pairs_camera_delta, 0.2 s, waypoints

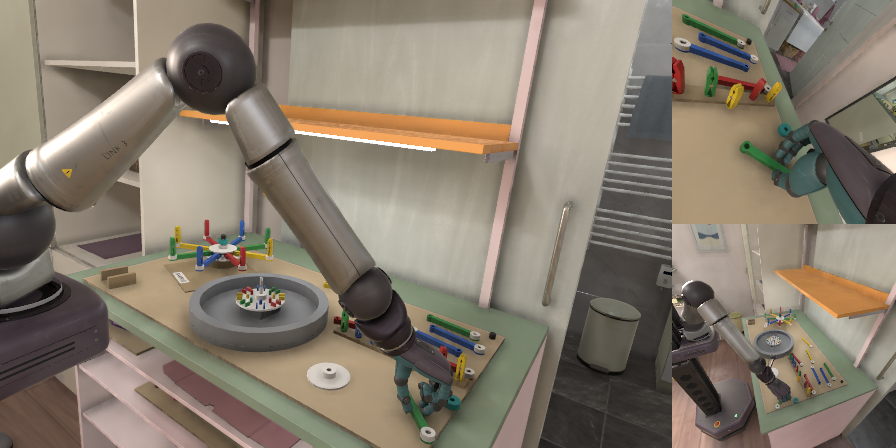R 133 295 704, -8 96 26, 98 3 21, 15, tips 15 32 125, 24 62 126, 6 62 126, -10 40 66, -21 39 60. Base. Camera 483, 8 -96 -26

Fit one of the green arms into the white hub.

position x=+0 y=+4 z=+1 rotation rx=+0.0 ry=+0.0 rz=+0.1 grip=-9 thumb thumb_x=+0 thumb_y=+4 thumb_z=+0 index index_x=+0 index_y=-6 index_z=+0 middle middle_x=+0 middle_y=-6 middle_z=+0 ring ring_x=+0 ring_y=+0 ring_z=+0 little little_x=+0 little_y=+0 little_z=+0
